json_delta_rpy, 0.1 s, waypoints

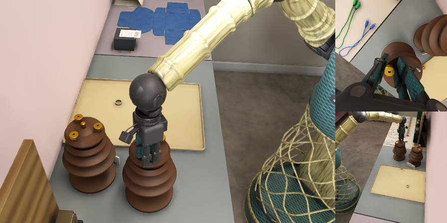R 934 -75 1065, 0 1 -100, -6 -100 -1, 25. Base. Camera 1189 420 1765, -39 -62 -69, -87 49 5

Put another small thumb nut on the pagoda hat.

{"arm": {"position": {"x": -0.4, "y": -6.3, "z": -1.3}, "rotation": {"roll": -0.6, "pitch": -0.2, "yaw": -24.8}, "grip": 0.32}}
